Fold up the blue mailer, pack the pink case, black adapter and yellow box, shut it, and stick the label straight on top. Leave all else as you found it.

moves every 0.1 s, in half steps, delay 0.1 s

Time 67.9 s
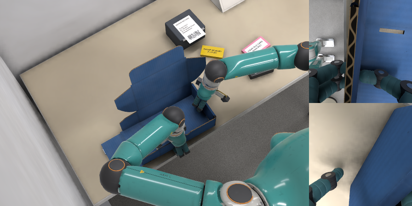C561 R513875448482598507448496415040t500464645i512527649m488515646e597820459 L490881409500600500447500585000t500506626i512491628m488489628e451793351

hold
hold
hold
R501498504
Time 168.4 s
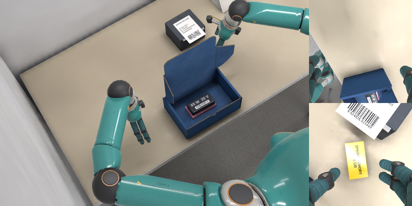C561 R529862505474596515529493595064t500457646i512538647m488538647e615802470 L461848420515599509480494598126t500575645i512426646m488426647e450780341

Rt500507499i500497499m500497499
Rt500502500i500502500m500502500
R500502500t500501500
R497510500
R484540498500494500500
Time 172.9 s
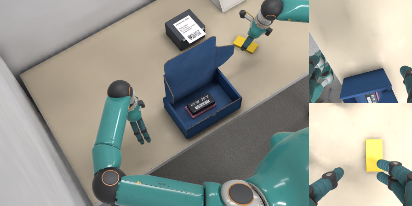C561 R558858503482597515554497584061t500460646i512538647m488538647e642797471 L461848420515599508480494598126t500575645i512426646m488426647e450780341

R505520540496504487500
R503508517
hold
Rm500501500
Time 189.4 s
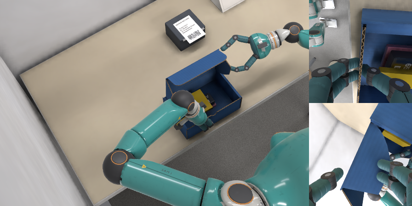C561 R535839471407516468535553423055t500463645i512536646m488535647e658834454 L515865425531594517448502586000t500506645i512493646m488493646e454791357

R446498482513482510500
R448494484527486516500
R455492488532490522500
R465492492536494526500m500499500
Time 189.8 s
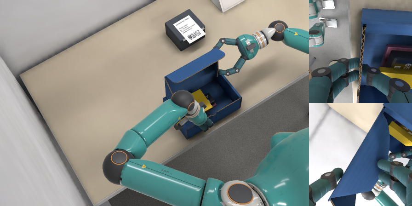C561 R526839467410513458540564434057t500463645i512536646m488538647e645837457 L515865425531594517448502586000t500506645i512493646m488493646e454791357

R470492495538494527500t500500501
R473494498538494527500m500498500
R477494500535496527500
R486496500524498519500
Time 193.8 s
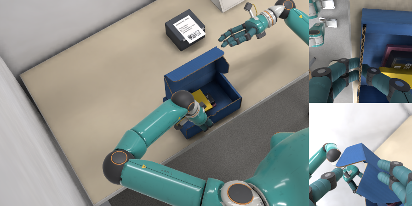C561 R535822476416505446463567564056t500463645i512536647m488536647e635840456 L515865425531594517448502586000t500506645i512493646m488493646e454791357

R472466511528496514500
R479476510515498507500
hold
R499502501
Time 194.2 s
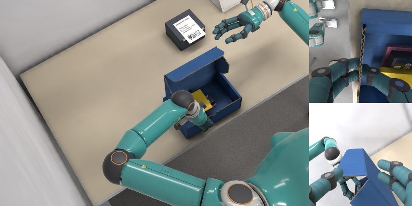C561 R531817477417507445455551573056t500463645i512536647m488536647e629836459 L515865425531594517448502586000t500506645i512493646m488493646e454791357

hold
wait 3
R500502503
hold
hold
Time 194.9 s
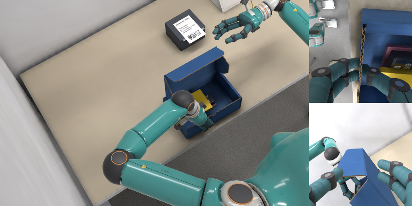C561 R531817477417507445455551573056t500463645i512536647m488536647e629836459 L515865425531594517448502586000t500506645i512493646m488493646e454791357

R499500501
hold
Lt500488494i500512494m500511495
L501506499t500501500i500501500m500501500
Lt500501500i500499500m500499500
R500500497501500501500 L500506500t500502500i500497500m500497500
R500500489506500503500 L500504500t500503500i500496500m500496500
R500504477511498506500 Lt500508500i500492500m500492500
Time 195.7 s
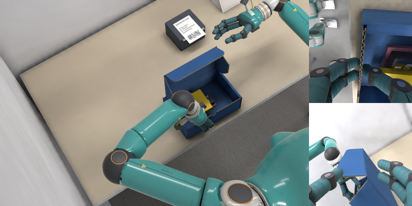C561 R531817477417507445455551574056t500463645i512536647m488536647e629836459 L515865425531594516448502586001t500509645i512491646m488491646e454791357

R486504469508498506500 L501486496t500517500i500484500m500484500e500484500
R459504464503500503500 L500460489t500523500i500477500m500478500
R444502463504500501500 L506446472t500522500i500479501m500479500
R444500463506500503500 L516454445
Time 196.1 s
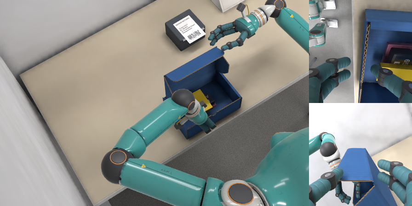C561 R526817470417507445453545576056t500463645i512536647m488536647e628839457 L516859423530594517448502586040t500529645i512472646m488472646e453788356

R464504468510500504500 L522472428
R488508476520500509500 L524484427i500497500
R504508482527500513500 L519494445
R510508485528500514500 L510500476
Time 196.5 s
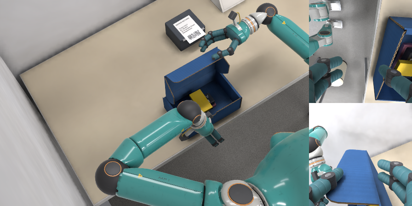C561 R519818464417509445451533580056t500463645i512536647m488536647e624841455 L520854408530594517448501586059t500539645i512463647m488463646e451783347

R510508485528500514500t500500501 L503502494
R510508485528500514500
R512508483528500514500
R512508483528500514500
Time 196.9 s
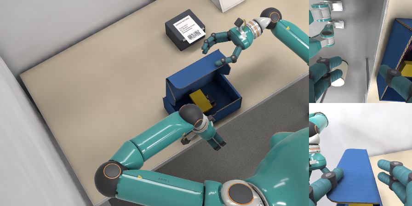C561 R522819461416511448448510585055t500463646i512536647m488536647e627844453 L521854407530594516448502586060t500539645i512462647m488463646e451783346

R510508482528500514500t500499500
R509508483528498514500
R510508482528498514500
R510508482528500514500
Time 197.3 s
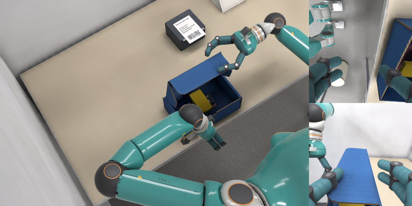C561 R524821457414512450448486584055t500463646i512536647m488536647e630847451 L521854407530594516448502586060t500539645i512462647m488463646e451783346

R510516485525500512500
R507528487520500506500e510518482
R506538489509502497500e509516483
R503538494494502489500t500498500
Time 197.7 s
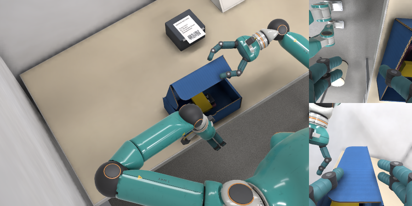C561 R526825454413514452450469581055t500464646i512536647m488536647e633850448 L521854407530594516448502586060t500539645i512462647m488463646e451783346

R501536499486502483500
R501536501483502480500t500498499
R504538496486502480500
R507542487497502483500
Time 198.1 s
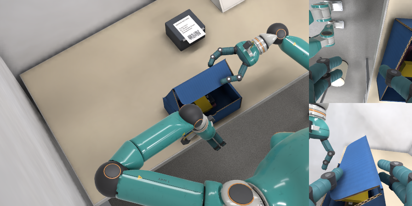C561 R526833453415520452449483584057t500462645i512536647m488537647e635851447 L521854407530594516448502586060t500539645i512462647m488463646e451783346

R512546480509502486500
R514548475516502490500m500494499
R513540476521502496500m500493499
R514542478525502500500t500504501m500492500
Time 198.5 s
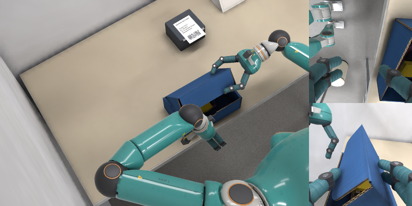C561 R529841449416530455449481584062t500459645i512536647m488541647e639852445 L521854407530594516448502586060t500539645i512462647m488463646e451783346

R513540482527502505500m500492500
R510540485530502507500t500506501m500492500
R509536489523504503500t500506500m500492499
R506530492510504493500t500507499m500492499
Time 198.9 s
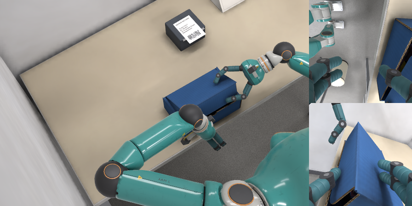C561 R531849445414535464451461578060t500460646i512536647m488538647e646855441 L521854407530594516448502586060t500539645i512462647m488463646e451783346

R504520493496504484500m500492499
R506510492485504479500t500506499m500492499
R510506487479504476500
R510506485481504474500
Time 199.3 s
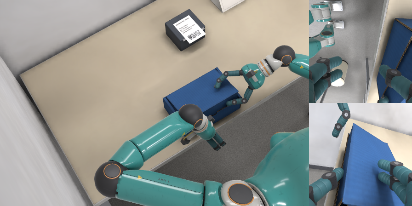C561 R532852443417543464450471581054t500465645i512536647m488537647e647855441 L521854407530594516448502586060t500539645i512462647m488463646e451783346

R509512483483504474500t500499500e489490514
R507518485486502472500t500497500e486490514
R506518489490502476500
R504518496493502484500t500498500m500497500
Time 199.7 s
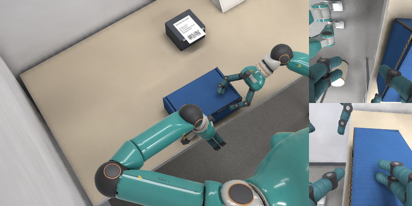C561 R534855439426555461448490585052t500465645i512536647m488532646e645852444 L521854407530594516448502586060t500539645i512462647m488463646e451783346

R504510499m500499500
R504496501
R511476506m500500501
R517446512m500501500
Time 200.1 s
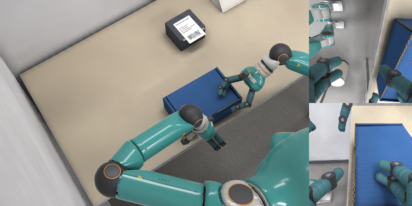C561 R535856439428557460448494585053t500464645i512536647m488532646e645851445 L521854407530594516448502586060t500539645i512462647m488463646e451783346

R515446510m500503500
R507472504m500503500
Rm500503500
hold
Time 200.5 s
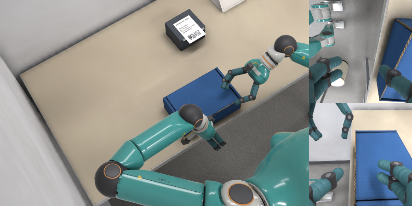C561 R538848441428557460448494585054t500464645i512536647m488535646e646847449 L521854407530594516448502586060t500539645i512462647m488463646e451783346

hold
R507498504489516489500t500508500i500492500m500491500 L499490545508500509500t500492500i500509500m500508500
R513496507480532477500t500511500i500488500m500488500 L497480589517500520500t500488500i500512500m500512500e519488568
R515494510476538473500t500508500i500492500m500492500 L499476607520500523500t500488500i500512500m500512500e527484580
R515494510475538474500t500507499i500494499m500495499 L497476606520500523500t500492500
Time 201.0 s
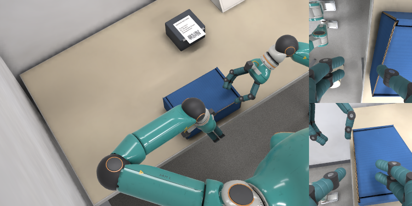C561 R539847442429560464458505591043t500470645i512530647m488529647e647846450 L520852416524595522449493586047t500533645i512468647m488468646e453782353

R515494507475538474500t500502500i500497500m500497500 L494480606521500521500t500493498i500506498m500505499
R515496507476538473500t500506499i500494499m500495499e494490511 L494482606522500523500t500497500i500503500m500502500
R515494510476540473500t500515495i500488497m500488497 L494486606522498523500t500495499i500505499m500504499
R515494510476540473500t500502500i500498500m500499500 L496490607522498523500t500486495i500511497m500511497e540498564
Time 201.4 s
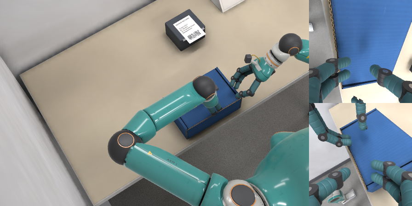C561 R543846444433569472488527596031t500476645i512524646m488524646e647843452 L519847440508593536452472583030t500523644i512477646m488476646e460780369

R514494509476540473500t500495502i500503501 L494494606522500523500t500499500i500501500m500501500e543500561
R514496509475540474500t500492503m500505502 L494496606522500523500t500493498i500506499m500506499e546506559
R515496510478542477500 L493498605524498522500t500507503i500496502m500497502e549512556
R515494510480544480500 L492498609525498523500m500497502e552514553
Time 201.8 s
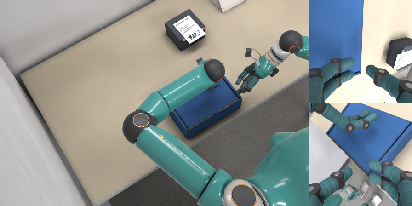C561 R546845446440577478523543587027t500477645i512522646m488522646e645840455 L518846463493586550457452577018t500517643i512482645m488482645e469781382

R515496507482544481500 L494500609522500523500e556518554
R515496507482546481500 L494502609522500523500e560522553
R515496510483548483500 L496504607524498524500e567526552
R515494510485548484500 L497502603524498524500e573528549
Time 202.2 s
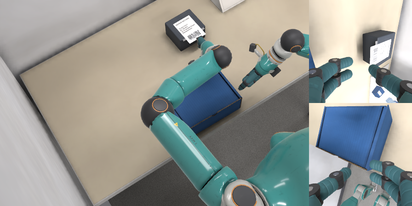C561 R550845448446583486556548567029t500476645i512523646m488523647e644838457 L516845487479574564466433567025t500522645i512480646m488479647e481785394

R514494509486548483500 L499502574518498519500
R514494509485548481500e497464523 L500502540511500511500
R513494507485548484500e510444530 L497502514504500504500
R514496509485550484500e508448526
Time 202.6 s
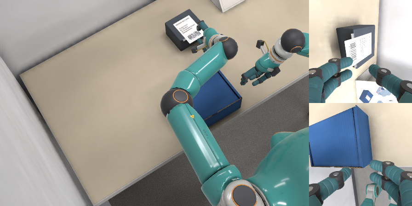C561 R553844450452588494579546541029t500476645i512523646m488523647e642834459 L516845503470563572475422557026t500522645i512479646m488479647e493789402

R514496509486550486500e505454520
R515496510487550487500e503460517 L500500500
R517496509490550490500e505458517
R515496507492550491500e504462516
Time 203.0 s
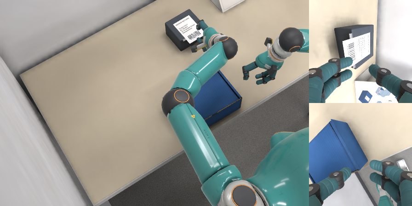C561 R556842453462592501592538505029t500476645i512523646m488523647e643823464 L516845504469562572476421557026t500522645i512479646m488479647e494789402

R514494509494552494500e504458513
R514494509496554493500e500460511
R514496509496552493500e497456511
R514496509496552493500e498450513
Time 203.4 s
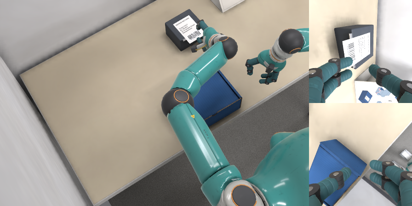C561 R560842455471595510587531463029t500476645i512523646m488523647e644814467 L516845504469562572476421557026t500522645i512479646m488479647e494789402

R515496510496554493500e497454511
R515494510497554494500e493458510
R514496509496552496500e494454508
R513496507494550494500e493452507
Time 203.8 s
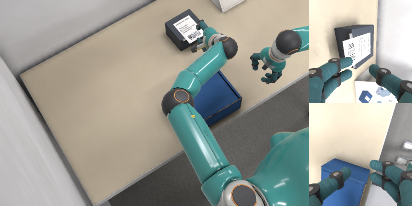C561 R563841457480597517571526434029t500476645i512523646m488523647e643805470 L516845504469562572476421557026t500522645i512479646m488479647e494789402

R508496506497532497500e494468503
hold
hold
hold
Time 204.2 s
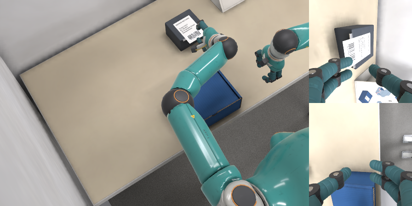C561 R566840458488597520550523416029t500476645i512523646m488523647e643798470 L516845504469562572476421557026t500522645i512479646m488479647e494789402

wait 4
R501498499
hold
R500500500
hold
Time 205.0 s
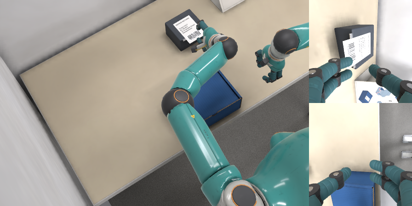C561 R566840458488597519550523416029t500476645i512523646m488523647e643798470 L516845504469562572476421557026t500522645i512479646m488479647e493789402

L500514503
L498536507
L496552510
L496556510500502500500
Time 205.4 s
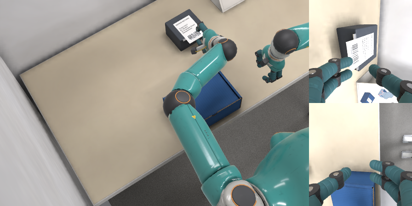C561 R566840458488597519550523416029t500476645i512523646m488523647e643798470 L516850505469562572476421557026t500522645i512479646m488479647e494792402

L497550508
L498536507
L494522511
L491512520
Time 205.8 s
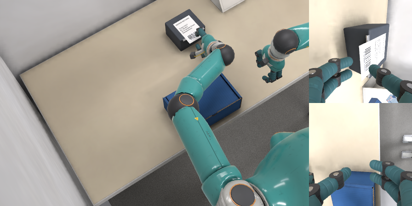C561 R566840458488597519550523416029t500476645i512523646m488523647e643798470 L515860507470562573476421557026t500522645i512479646m488479647e497799403

L491506523
L494502517
hold
L499500501
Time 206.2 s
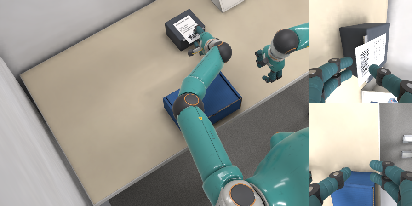C561 R566840458488597519550523416029t500476645i512523646m488523647e643798470 L513861511470562573476421557026t500522645i512479646m488479647e501801404

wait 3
Lt500496500i500505500m500506500
hold
Lt500496500i500505500m500506500
Lt500496500i500505500m500506500
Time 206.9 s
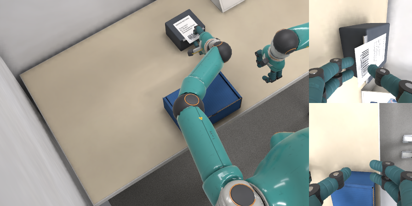C561 R566840458488597519550523416029t500476645i512523646m488523647e643798470 L513861511470562573476421557020t500519645i512483647m488483647e501801404

Lt500496500i500505500m500506500
Lt500496500i500505500m500506500
Lt500496500i500505500m500506499
Lt500496500i500505500m500506499
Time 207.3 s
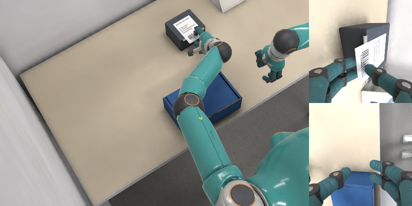C561 R566840458488597519550523416029t500476645i512523646m488523647e643798470 L513861511470562573476421557010t500515645i512487647m488489647e501801404

Lt500496500i500505500m500505500
Lt500496500i500505500
Lt500499499i500501499m500501499
Lt500498499i500501499m500502499
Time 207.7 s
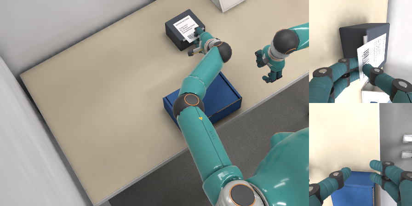C561 R566840458488597519550523416029t500476645i512523646m488523647e643798470 L513861511470562573476421557001t500511646i512493647m488494647e501801404

hold
Lt500496499i500502499m500503499
hold
hold
L506488489
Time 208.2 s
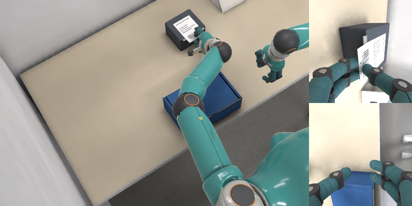C561 R566840458488597519550523416029t500476645i512523646m488523647e643798470 L513861511470562573476421557000t500511645i512493646m488494646e501801404

L510472476
L515456466i500503499e468458490
L513442465
L515440458
